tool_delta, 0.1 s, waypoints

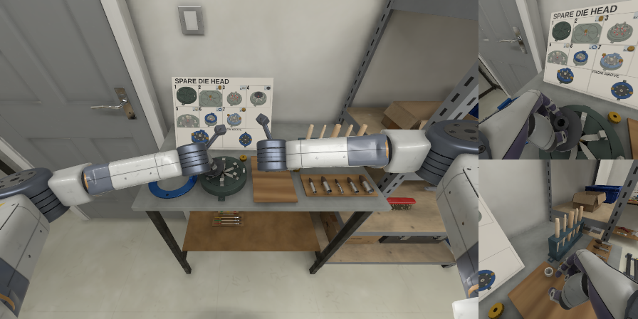R 131 432 465, -19 82 54, 94 0 34, 12, tips 16 28 124, 15 66 125, 6 43 74, -10 41 66, -21 39 60. L -102 457 466, 35 87 35, 70 0 -71, 15, tips 14 -26 124, 17 -66 126, 7 -45 63, -10 -42 56, -22 -42 51. Base. Head 0 43. Camera 1381, 0 68 73, 100 0 0

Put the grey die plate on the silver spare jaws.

R499500499500500499501t500500500i500501500m500500499r500500499l500500500 L521525514496501508486t503479494i502521492m500500499r500499499l500500500 B500499500 E499500
